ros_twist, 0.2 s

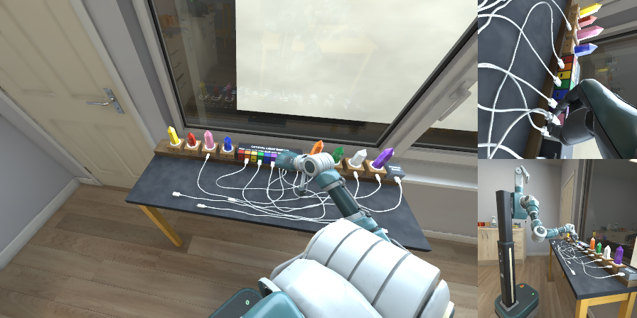R 398 -489 96, 26 -46 -85, 87 49 0, 5, tips 15 33 124, 16 60 126, 7 45 64, -10 43 57, -21 41 52. Base. Head -35 48. Camera 115 -50 695, 55 -38 -75, -57 -82 0

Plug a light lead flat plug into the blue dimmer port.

twist: {linear: {x: 0.164, y: 0.128, z: -0.017}, angular: {x: -0.03, y: -0.02, z: 0.51}}
gripper: {position: 0.000}
thumb: {thumb_x: 0.000, thumb_y: -0.011, thumb_z: 0.001}
index: {index_x: -0.004, index_y: 0.009, index_z: 0.004}
middle: {middle_x: 0.000, middle_y: -0.003, middle_z: -0.005}
ring: {ring_x: 0.000, ring_y: 0.000, ring_z: 0.000}
little: {little_x: 0.000, little_y: 0.000, little_z: 0.000}
cmd_vel: {linear: {x: 0.000, y: 0.000}, angular: {z: 0.00}}
head: {pan: 0.00, tilt: 0.00}
